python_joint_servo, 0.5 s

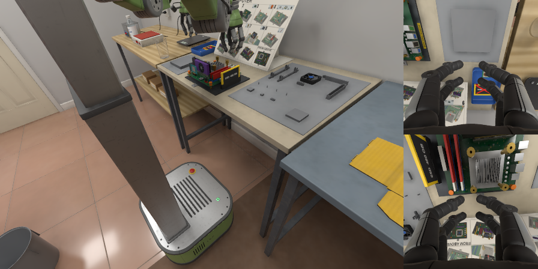R joints -36 15 25 68 127 138 80, 471 89 917, 0 0 -100, 11 99 0, 21, tips 18 -19 146, 18 18 147, -18 17 146, -18 -17 146. L joints 28 -9 60 59 124 143 4, 460 398 952, 0 0 -100, 4 100 0, 28, tips 18 22 146, 18 -22 147, -18 -23 147, -18 22 146. Torso joints 788. Base. Camera -132 -549 1193, 37 65 -66, 80 -59 -13
right.servo_j([-0.633, 0.267, 0.436, 1.187, 2.220, 2.415, 1.390])
right.gripper.move(0.021)
right.move_thumb(0.018, -0.019, 0.146)
right.move_index(0.018, 0.018, 0.147)
right.move_middle(-0.018, 0.017, 0.146)
right.move_ring(-0.018, -0.017, 0.146)
left.servo_j([0.484, -0.152, 1.048, 1.033, 2.160, 2.493, 0.066])
left.gripper.move(0.028)
left.move_thumb(0.018, 0.022, 0.146)
left.move_index(0.018, -0.022, 0.147)
left.move_middle(-0.018, -0.023, 0.147)
left.move_ring(-0.018, 0.022, 0.146)
torso.move(0.788)
base.move(0.000, 0.000, 0.000)

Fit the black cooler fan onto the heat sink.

right.servo_j([-0.443, 0.206, 0.493, 1.203, 2.200, 2.444, 1.170])
right.gripper.move(0.029)
right.move_thumb(0.018, -0.022, 0.147)
right.move_index(0.018, 0.021, 0.147)
right.move_middle(-0.018, 0.021, 0.147)
right.move_ring(-0.018, -0.021, 0.147)
left.move_index(0.018, -0.021, 0.147)
left.move_ring(-0.018, 0.023, 0.146)
